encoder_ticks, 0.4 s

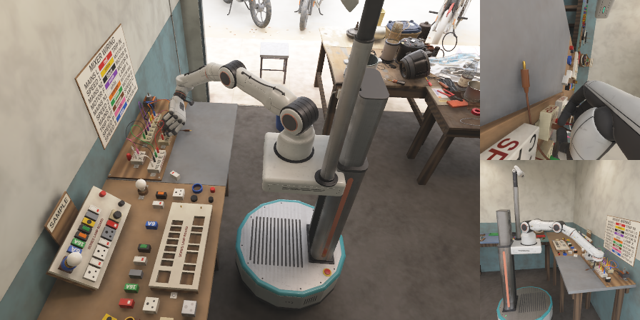R joints 38 78 46 -86 -118 22, 707 -217 55, 67 50 -56, -58 82 3, 0, tips 20 56 154, 25 82 158, 9 63 90, -15 61 80, -32 59 73. Torso joints 583. Base. Camera 198 1020 1132, 6 -70 -71, -100 -9 0
2486,2931,2572,1072,705,2293,0,20,56,154,25,82,158,9,63,90,-15,61,80,-32,59,73,583,0,0,2048

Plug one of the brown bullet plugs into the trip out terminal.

2498,2820,2687,944,782,2318,7,23,47,155,25,88,157,9,61,100,-15,59,84,-32,58,78,584,0,0,2049
